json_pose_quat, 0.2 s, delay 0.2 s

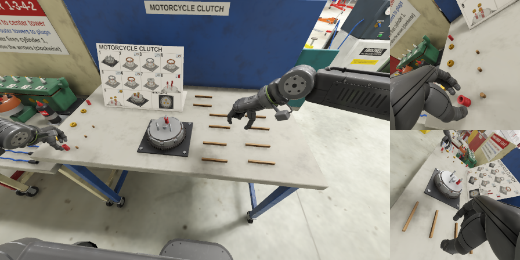R 488 -101 153, 1 0 -100, 34 94 0, 27, tips 13 12 105, 12 66 105, 5 37 62, -8 34 55, -18 33 50. L 418 569 39, 0 0 -100, -86 -50 0, 31, tips 13 -18 104, 20 -61 106, 5 -61 105, -8 -34 55, -18 -33 50. Base. Camera 131 9 509, 66 7 -75, 10 -99 0
{"right": {"position": [0.488, -0.101, 0.153], "rotation": [0.003, 0.173, 0.985, 0.001], "gripper": 0.027, "thumb": [0.013, 0.012, 0.105], "index": [0.012, 0.066, 0.105], "middle": [0.005, 0.037, 0.062], "ring": [-0.008, 0.034, 0.055], "little": [-0.018, 0.033, 0.050]}, "left": {"position": [0.418, 0.569, 0.039], "rotation": [0.000, -0.867, 0.498, -0.002], "gripper": 0.031, "thumb": [0.013, -0.018, 0.104], "index": [0.020, -0.061, 0.106], "middle": [0.005, -0.061, 0.105], "ring": [-0.008, -0.034, 0.055], "little": [-0.018, -0.033, 0.050]}, "base": [0.000, 0.000, 0.000]}

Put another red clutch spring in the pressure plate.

{"right": {"thumb": [0.012, 0.012, 0.105], "middle": [0.004, 0.037, 0.062], "little": [-0.018, 0.032, 0.050]}, "left": {"position": [0.420, 0.570, 0.025], "rotation": [-0.003, -0.865, 0.502, 0.002], "gripper": 0.010, "thumb": [0.014, -0.030, 0.104], "index": [0.019, -0.051, 0.105], "middle": [0.005, -0.051, 0.105], "little": [-0.018, -0.032, 0.050]}}
